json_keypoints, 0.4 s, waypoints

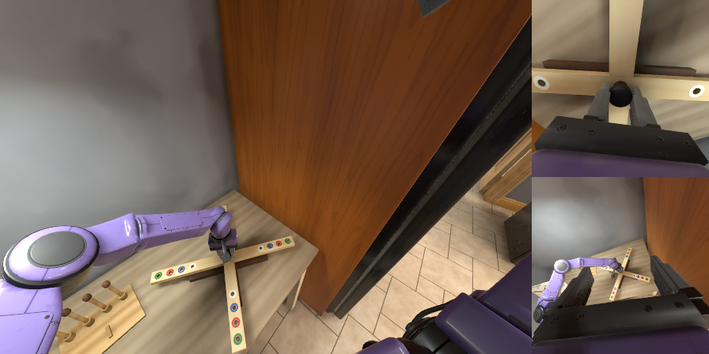R 344 -275 1607, 67 42 -62, 43 -89 -15, 94. L 512 9 896, 0 0 -100, 16 99 0, 34. Base. Camera 132 -26 1565, 74 -24 -63, -31 -95 0
{"right": {"points": [264.5, -325.5, 1681.0, 320.1, -223.9, 1615.9, 368.7, -325.5, 1598.5]}, "left": {"points": [512.1, 9.7, 1016.3, 516.4, 36.2, 896.3, 507.7, -17.3, 896.4]}, "base": [0.0, 0.0, 0.000]}

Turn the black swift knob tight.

{"right": {"points": [263.8, -325.8, 1681.1, 319.4, -224.2, 1616.0, 368.0, -325.9, 1598.6]}, "left": {"points": [511.5, 9.7, 1017.3, 519.5, 30.3, 897.3, 503.1, -10.9, 897.3]}}
